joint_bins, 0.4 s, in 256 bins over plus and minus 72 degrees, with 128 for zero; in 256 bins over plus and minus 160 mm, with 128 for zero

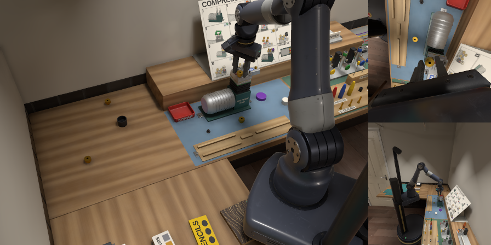R joints 47 34 86 0 60 -129, 372 -335 185, 0 0 -100, 99 -15 0, 30. Torso joints 580. Base. Camera 79 685 964, 32 -63 -71, -89 -46 1

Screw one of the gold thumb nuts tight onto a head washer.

128 128 129 128 127 189 0 128 128 128 128
